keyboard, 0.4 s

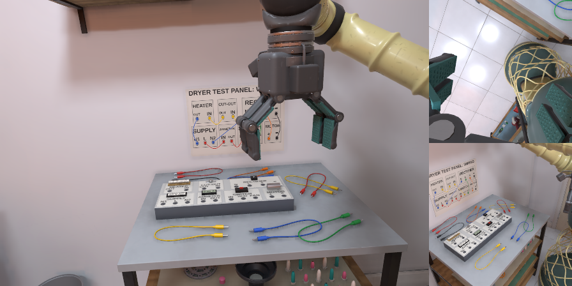R 107 149 413, 0 100 0, 97 0 24, 112. Camera 499, -2 30 95, 100 6 0

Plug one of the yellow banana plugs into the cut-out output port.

> a4 f10 w14 k1 q3 x4
